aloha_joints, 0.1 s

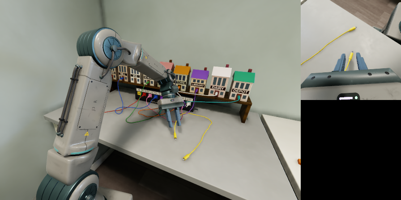R joints 10 23 -16 99 -23 81 132, 408 -256 68, -50 -29 -82, -50 86 0, 31. Torso joints 310. Base. Camera -112 -253 430, 88 19 -43, 21 -98 1
[0.180, 0.394, -0.274, 1.728, -0.402, 1.409, 2.305, 0.28, 0.310, 0.000, 0.000, 0.000]

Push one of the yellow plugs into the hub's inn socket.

[0.207, 0.432, -0.293, 1.710, -0.357, 1.412, 2.341, 0.28, 0.310, 0.000, 0.000, 0.000]
